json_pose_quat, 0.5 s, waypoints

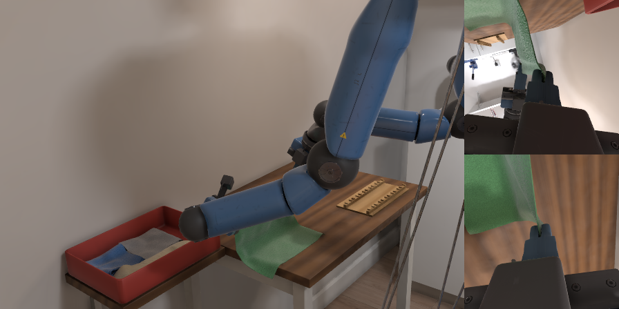R 478 -19 134, 42 10 -90, 90 -1 43, 2. L 482 197 130, 32 -90 -28, 89 18 42, 2. Base. Camera -381 1066 702, 67 -66 -33, -72 -70 -5
{"right": {"position": [0.478, -0.019, 0.134], "rotation": [0.118, 0.684, 0.694, 0.191], "gripper": 0.002}, "left": {"position": [0.482, 0.197, 0.130], "rotation": [0.554, 0.598, 0.533, -0.227], "gripper": 0.002}, "base": [0.000, 0.000, 0.000]}

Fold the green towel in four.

{"right": {"position": [0.483, -0.019, 0.131], "rotation": [0.118, 0.684, 0.694, 0.192], "gripper": 0.000}, "left": {"position": [0.487, 0.196, 0.125], "rotation": [0.553, 0.598, 0.534, -0.226], "gripper": 0.000}}
